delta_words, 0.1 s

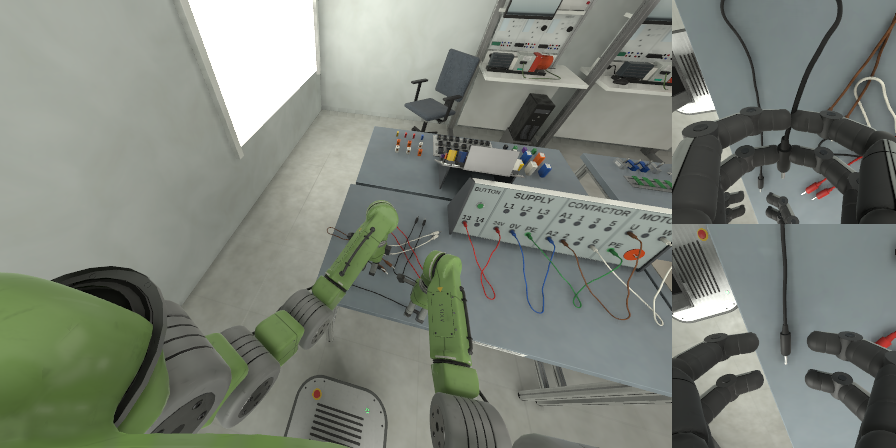R 266 755 272, 0 100 -1, 47 1 88, 37, tips 18 -27 131, 18 26 131, -18 26 131, -18 -26 131. L 119 692 390, 0 100 0, 43 0 90, 0, tips 18 11 128, 18 -2 128, -18 -10 132, -18 12 133. Base. Head 14 50. Camera 1656, 0 77 64, 100 0 0

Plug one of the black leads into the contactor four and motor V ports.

R left 10 down 34 away 8 tipaway 0 close 5t500501499i500496499m500496499r500504499 L away 1t500494496i500510493m500519488r500479488 B500500500
